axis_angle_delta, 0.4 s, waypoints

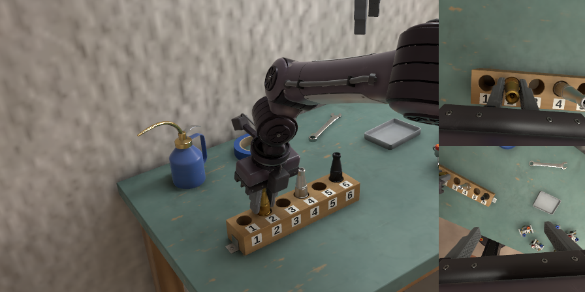R 540 -287 351, 0 0 -100, 0 -100 0, 110. L 666 -17 64, 22 -14 -97, -55 -84 -1, 24. Camera 345 669 630, 44 -75 -49, -89 -45 -10

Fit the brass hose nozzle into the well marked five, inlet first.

right position: 0.0 0.1 0.0; rotation: -0.68 -0.72 -0.08 0.1
left position: -0.3 0.1 0.0; rotation: -0.60 0.41 0.69 0.9; gripper: 0.0
